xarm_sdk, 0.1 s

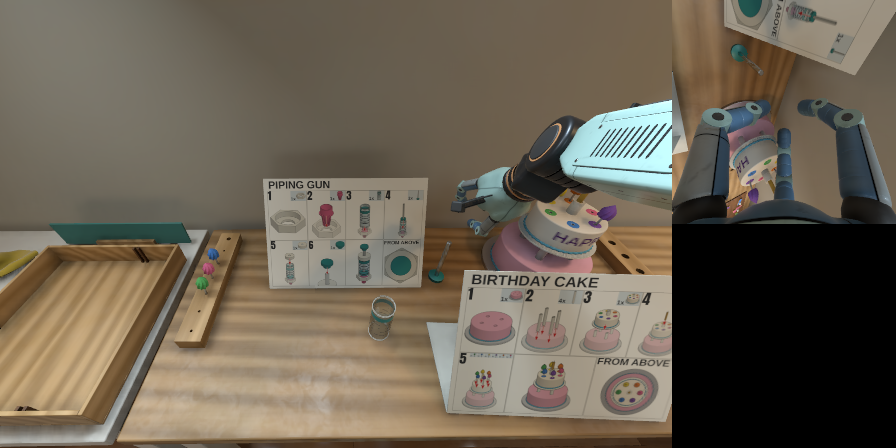R 475 -133 1080, 57 -7 -82, 77 -31 57, 37, tips 0 -26 147, 23 13 147, -22 13 146. Base. Head -6 42. Camera 60 202 1446, 74 -7 -67, -10 -100 0
arm.set_servo_cartesian([474.6, -132.7, 1080.3, 145.3, -6.8, 72.9])
arm.set_gripper_position(218)
arm.move_thumb(0.0, -26.4, 146.8)
arm.move_index(22.8, 13.3, 146.6)
arm.move_middle(-22.5, 13.1, 146.3)
base.move(0.0, 0.0, 0.0)
head.move(-5.6, 42.4)

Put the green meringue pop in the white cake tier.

arm.set_servo_cartesian([478.6, -77.2, 1075.3, 146.3, -7.1, 76.3])
arm.set_gripper_position(219)
arm.move_index(22.0, 13.5, 146.5)
arm.move_middle(-23.5, 13.1, 146.3)
base.move(-0.1, 0.1, 0.0)
